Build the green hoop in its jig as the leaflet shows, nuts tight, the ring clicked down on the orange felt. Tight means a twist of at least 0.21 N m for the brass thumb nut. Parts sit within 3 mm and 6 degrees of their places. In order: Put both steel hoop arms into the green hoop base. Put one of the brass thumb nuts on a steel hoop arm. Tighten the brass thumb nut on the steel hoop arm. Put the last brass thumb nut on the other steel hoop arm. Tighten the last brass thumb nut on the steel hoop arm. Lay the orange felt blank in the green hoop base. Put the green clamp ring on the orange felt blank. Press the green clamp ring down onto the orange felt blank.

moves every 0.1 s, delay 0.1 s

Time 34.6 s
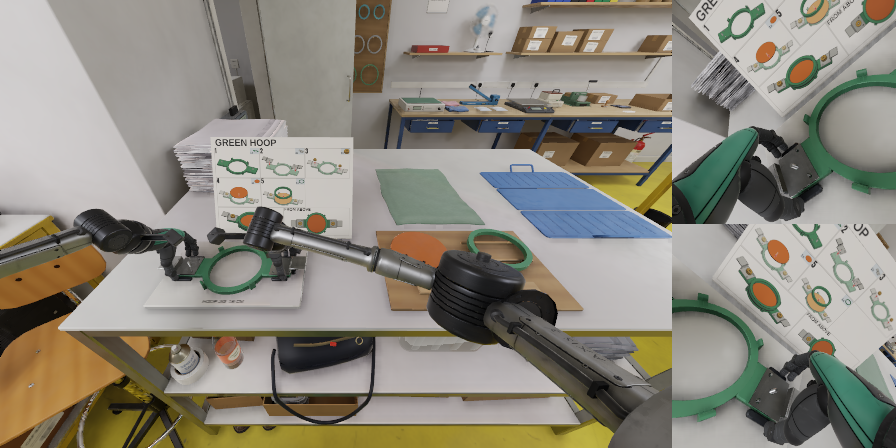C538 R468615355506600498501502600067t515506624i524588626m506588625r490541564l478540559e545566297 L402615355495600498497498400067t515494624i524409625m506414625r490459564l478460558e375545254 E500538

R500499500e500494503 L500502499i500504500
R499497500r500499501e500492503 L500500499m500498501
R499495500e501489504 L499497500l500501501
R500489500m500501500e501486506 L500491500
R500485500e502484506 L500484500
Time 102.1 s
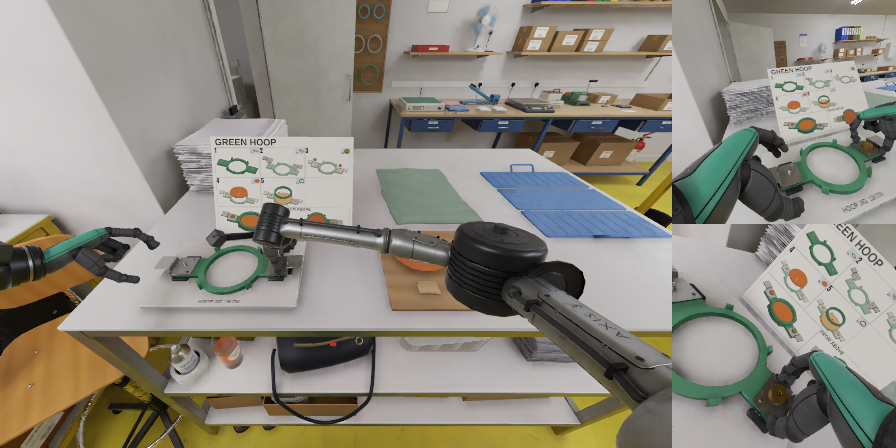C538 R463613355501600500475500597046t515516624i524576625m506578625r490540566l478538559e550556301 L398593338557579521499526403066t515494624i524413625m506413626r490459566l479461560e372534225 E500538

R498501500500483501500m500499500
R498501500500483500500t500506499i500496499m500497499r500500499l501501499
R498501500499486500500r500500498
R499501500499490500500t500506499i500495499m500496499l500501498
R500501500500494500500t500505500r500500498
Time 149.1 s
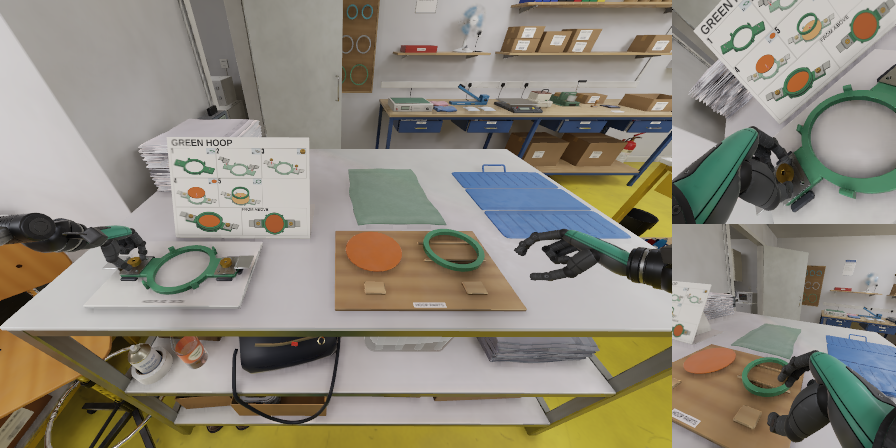C538 R604594336443579521500474597044t515517624i524576625m506576625r490541566l479539560e628536224 L372613356500600501490501400009t508470624i521436625m507456570r490458562l479459556e374543250 E500538

Lt504477495i498520493
Lt496497500i503502500
Lt496500500i504498500
Lt496502500i505496500
Lt499503500i502495500
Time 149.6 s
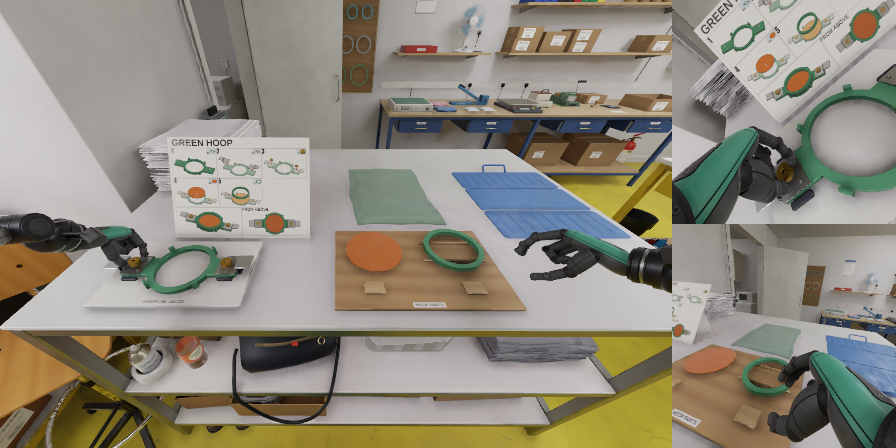C538 R604594336443579521500474597044t515517624i524576625m506576625r490541566l479539560e628536224 L372613355500600500490500400004t500467624i529441625m507456570r490458562l479459556e374543250 E500538

Lt505506500i496493500
Lt512508500i488492500
Lt515507500i485494500
Lt512502499i489499500
Lt506492498i495507499
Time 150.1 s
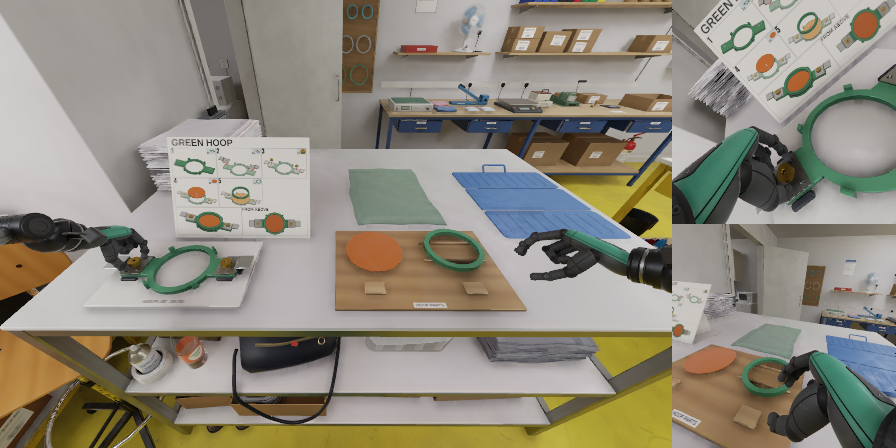C538 R604594336443579521500474597044t515517624i524576625m506576625r490541566l479539560e628536224 L372613356500600501490501400016t509474624i521432624m507456570r490458562l479459556e374543250 E500538

Lt503482496i500517496
Lt502479495i503521495
Lt497481495i503520494
Li504520494
Lt497481494
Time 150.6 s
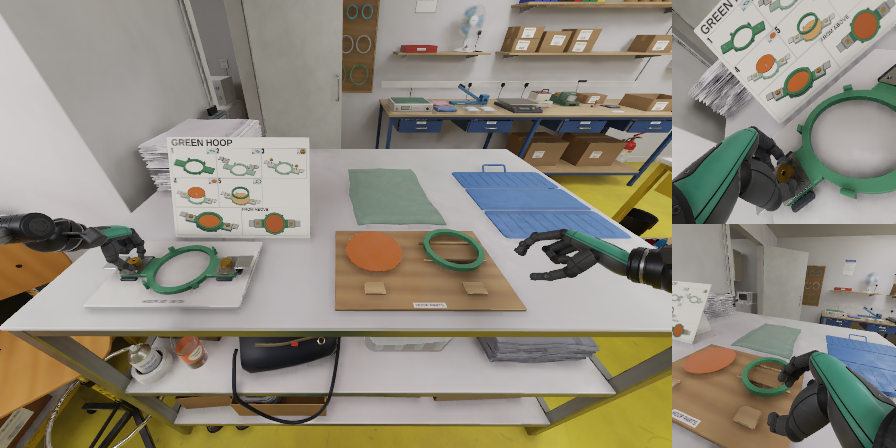C538 R604594336443579521500474597044t515517624i524576625m506576625r490541566l479539560e628536224 L372613356500600501490501400011t515470624i516434625m507456570r490458562l479459556e374543250 E500538

Lt498480494i504520493
Lt500478495i503520493
hold
Lt503477495i501520493
Lt504477495
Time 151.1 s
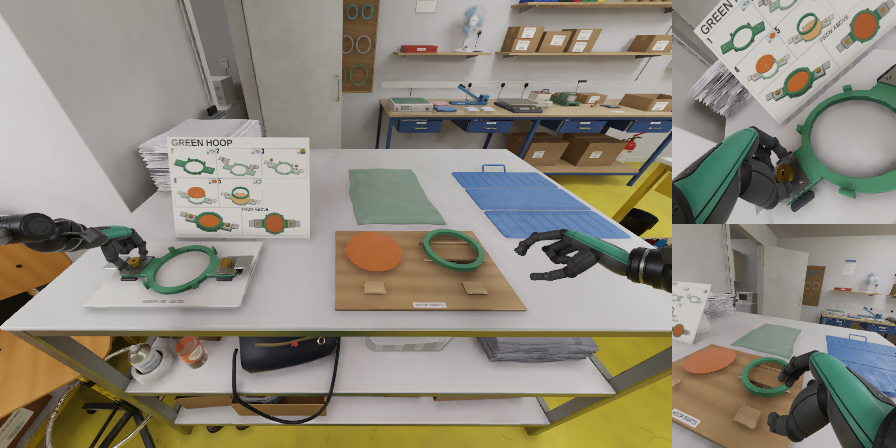C538 R604594336443579521500474597044t515517624i524576625m506576625r490541566l479539560e628536224 L372613356500600501490500400008t506469624i522437625m507456570r490458562l479459556e374543250 E500538

Li498519493
Lt497499500i504500500
Lt496502500i505497500
Lt497503500i504496500
Lt502505500i499494501
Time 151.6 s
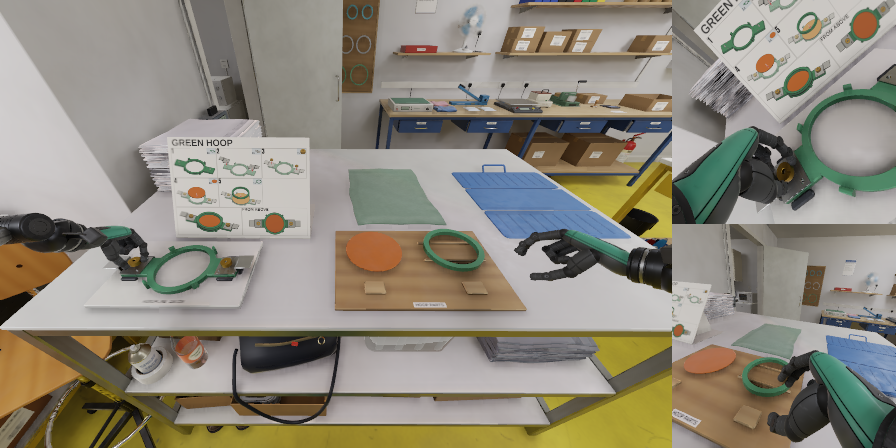C538 R604594336443579521500474597044t515517624i524576625m506576625r490541566l479539560e628536224 L372613355499600500490500400004t500467624i530440624m507456570r490458562l479459556e374543250 E500538

Lt509507500i491492501
Lt515507500i486493500
Lt514504500i487496500
Lt509497499i493503499
Lt504486497i498513497
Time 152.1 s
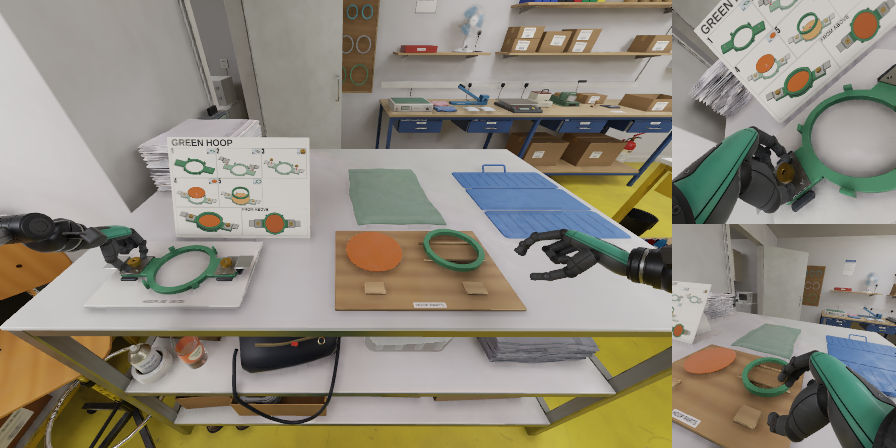C538 R604594336443579521500474597044t515517624i524576625m506576625r490541566l479539560e628536224 L372613356500600501490501400016t512475624i518431625m507456570r490458562l479459556e374543250 E500538

Lt502480495i502520495
Lt497481495i503520494
hold
Lt497481495i503519494
Lt498480494i503520493
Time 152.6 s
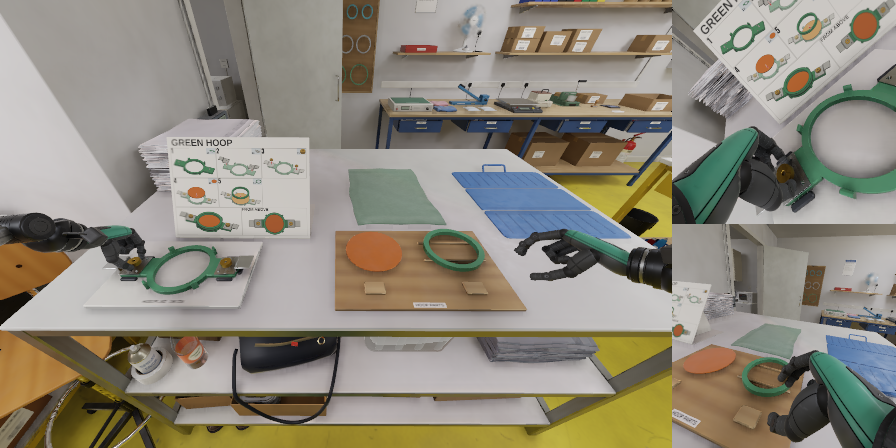C538 R604594336443579521500474597044t515517624i524576625m506576625r490541566l479539560e628536224 L372613356500600501490501400011t514470624i516435625m507456570r490458562l479459556e374543250 E500538

Lt499479494i504520493
Lt499478494i503520493
Lt501477495i502520493
Lt503477496i499520494
hold
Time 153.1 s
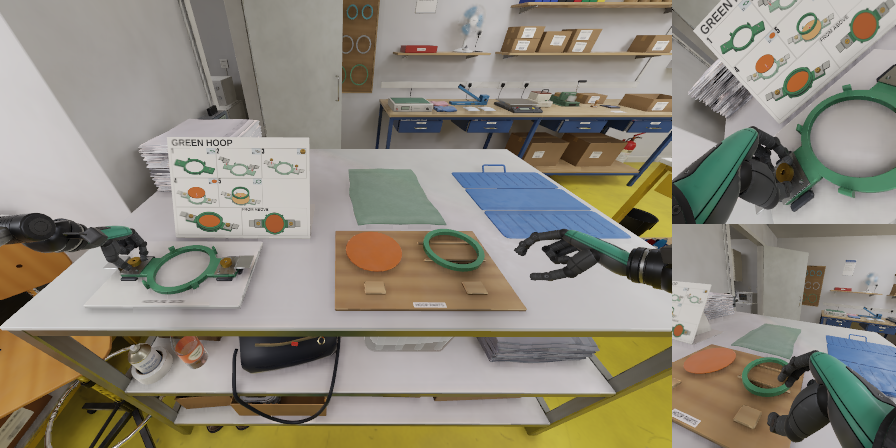C538 R604594336443579521500474597044t515517624i524576625m506576625r490541566l479539560e628536224 L372613355500600500490500400007t506468624i524438625m507456570r490458562l479459556e374543250 E500538

Lt497498500i503500501
Lt495501500i504497500
Lt495502500i504496500
Lt499503500i501495500
Lt507506500i494493500
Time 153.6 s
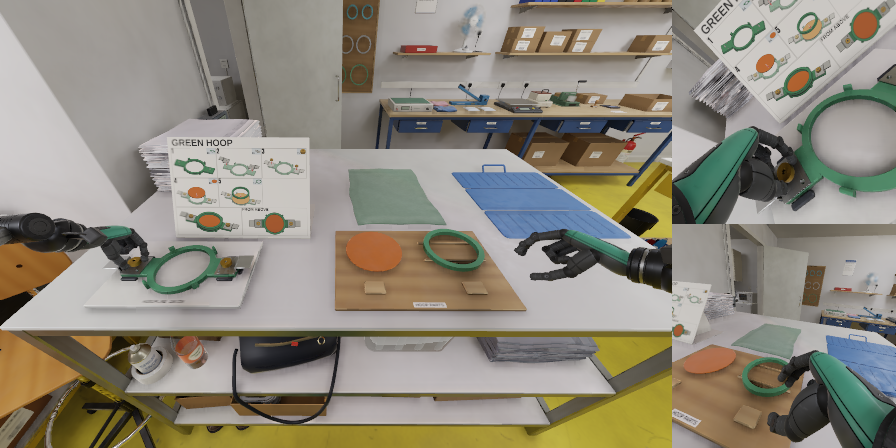C538 R604594336443579521500474597044t515517624i524576625m506576625r490541566l479539560e628536224 L372613356500600501490501400006t498468625i531439625m507456570r490458562l479459556e374543250 E500538

Lt514508500i488492500
Lt515506500i486494500
L500500500t510500499i490500500
Lt505490497i496509498
Lt503481495i501519495
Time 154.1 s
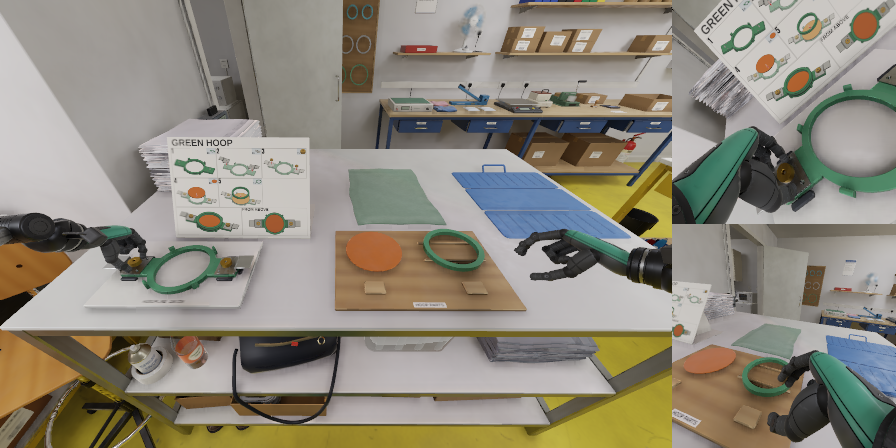C538 R604594336443579521500474597044t515517624i524576625m506576625r490541566l479539560e628536224 L372613356500600501490501400017t514475625i516431625m507456570r490458562l479459556e374543250 E500538

Lt502480494i503521494
Lt497481495
Li504520494
Lt497480494
Lt499479494i504520493
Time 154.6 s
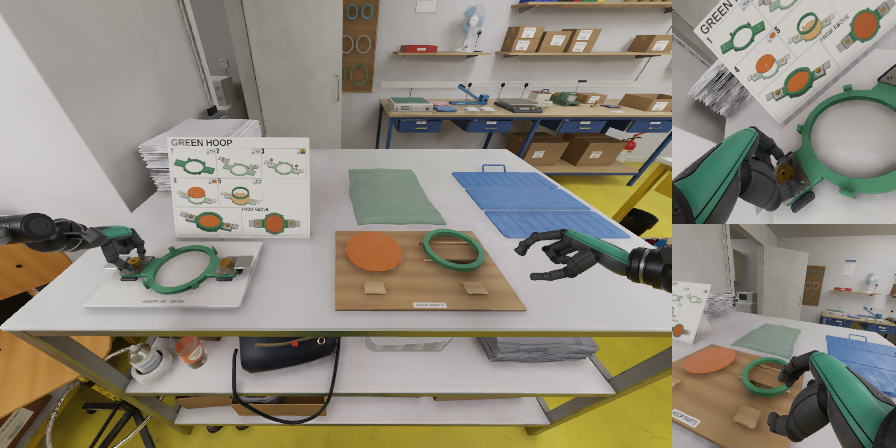C538 R604594336443579521500474597044t515517624i524576625m506576625r490541566l479539560e628536224 L372613356500600501490501400011t513470624i516434625m507456570r490458562l479459556e374543250 E500538

Lt500478495i503520493
Lt501477495i502520493
Lt503477495i500520493
Lt505477495i498520493
hold
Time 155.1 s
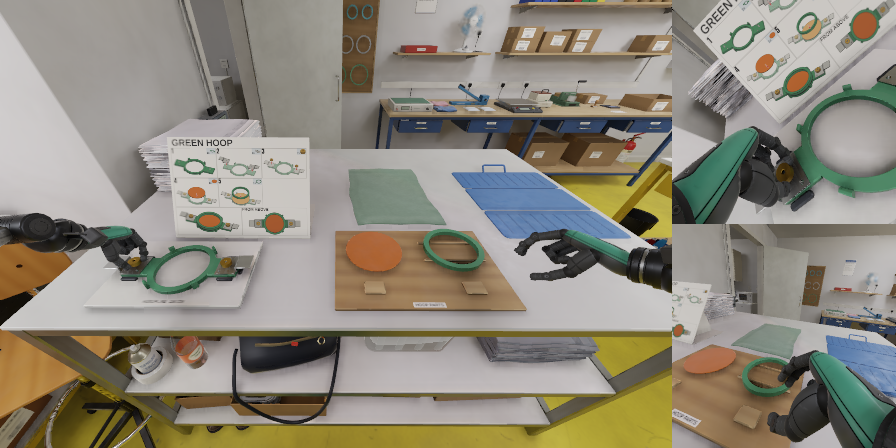C538 R604594336443579521500474597044t515517624i524576625m506576625r490541566l479539560e628536224 L372613356500600500490500400006t504467624i525439625m507456570r490458562l479459556e374543250 E500538

Lt497499500i504499500
Lt496502500i506497500
Lt498503500i504495500
Lt503506500i497493500
Lt511508500i490492500
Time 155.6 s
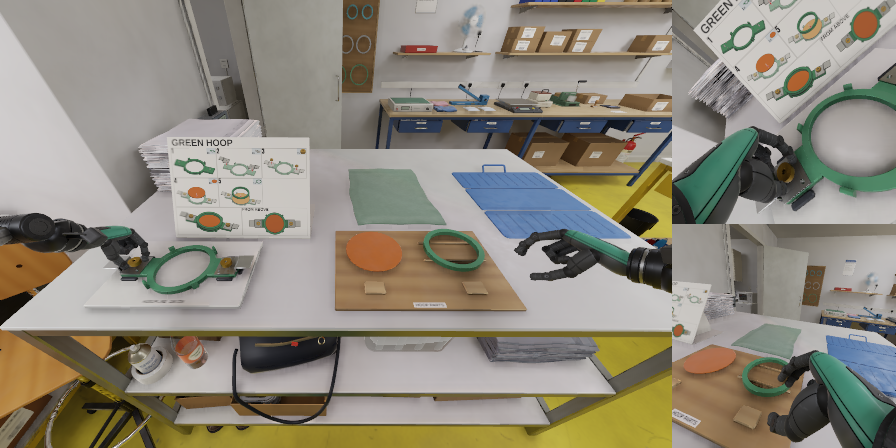C538 R604594336443579521500474597044t515517624i524576625m506576625r490541566l479539560e628536224 L372613356500600501490500400006t498467624i531438625m507456570r490458562l479459556e374543250 E500538

Lt515507500i486493500
Lt513503500i489497501
Lt507494499i494505500
Lt503484497i499515497
Lt502479494i502521494
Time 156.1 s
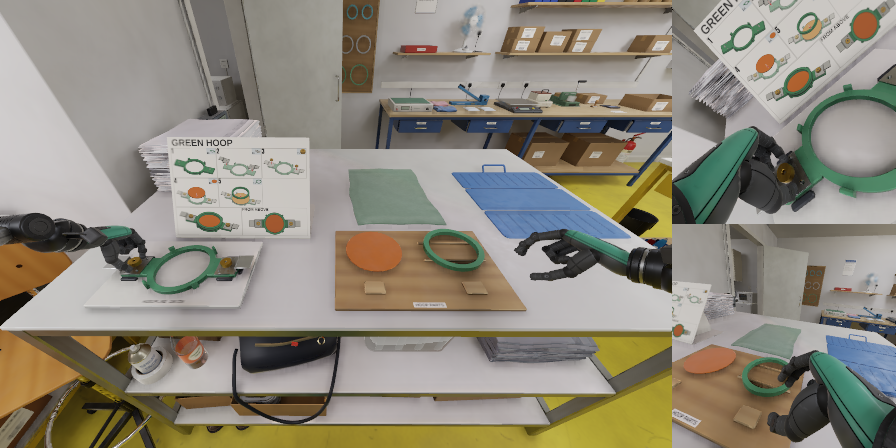C538 R604594336443579521500474597044t515517624i524576625m506576625r490541566l479539560e628536224 L372613356500600501490501400015t515473624i516432625m507456570r490458562l479459556e374543250 E500538

Lt498481495i503520494
hold
Lt498481494i504520493
Lt498480494
Lt499479494i503520493
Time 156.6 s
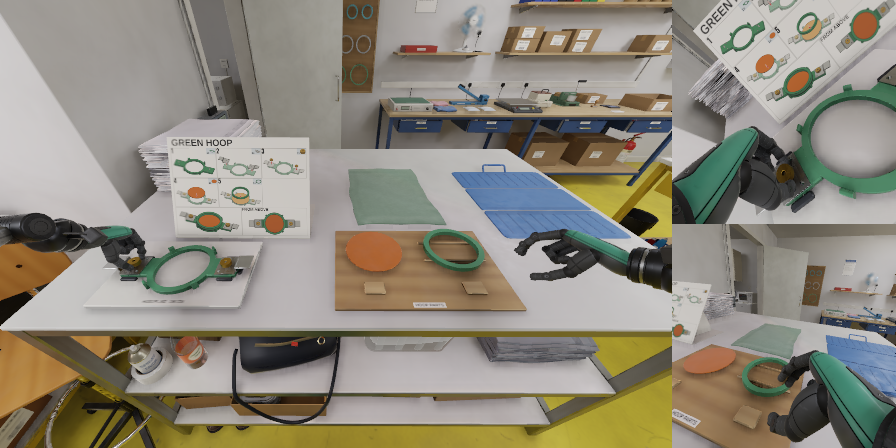C538 R604594336443579521500474597044t515517624i524576625m506576625r490541566l479539560e628536224 L372613356500600501490501400011t512470624i517435625m507456570r490458562l479459556e374543250 E500538

Lt500478495i502520493
Lt502477495i501520493
Lt503477495i499520493
Li497519493
Lt497498500i503500500
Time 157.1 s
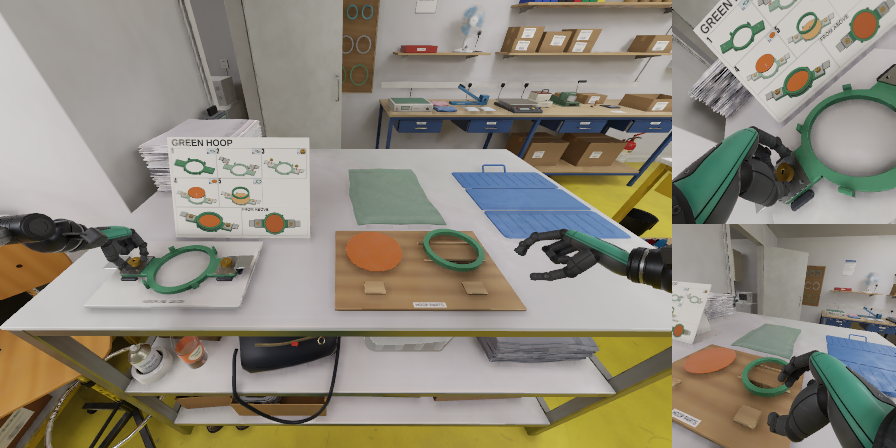C538 R604594336443579521500474597044t515517624i524576625m506576625r490541566l479539560e628536224 L372613355500600500490500400004t503467624i526440625m507456570r490458562l479459556e374543250 E500538

Lt496501500i504496500
Lt497503501i504495501
Lt501504500i500494501
Lt508507500i493493501
Lt514507500i486493500
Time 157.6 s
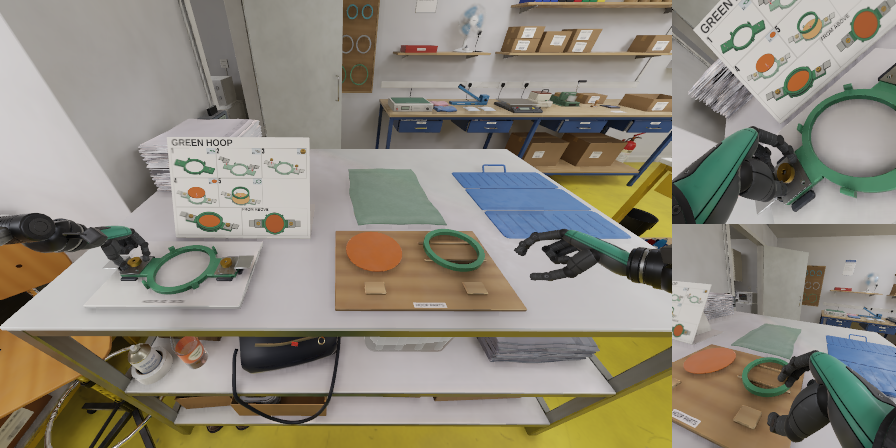C538 R604594336443579521500474597044t515517624i524576625m506576625r490541566l479539560e628536224 L372613356500600501490500400007t498468625i532437625m507456570r490458562l479459556e374543250 E500538

Lt514506500i486495500
Lt509498499i491501499
Lt505488497i498510498
Lt503480495i502520495
Lt498481495i503521494
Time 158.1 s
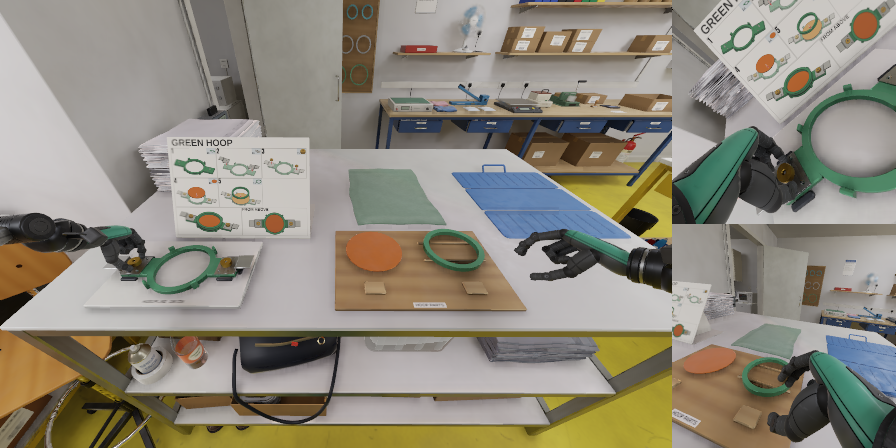C538 R604594336443579521500474597044t515517624i524576625m506576625r490541566l479539560e628536224 L372613356500600501490501400013t515472624i516433625m507456570r490458562l479459556e374543250 E500538

hold
Lt497481494
Lt498480494i503520493
Lt500479494i504520493
Lt500478494i504520493
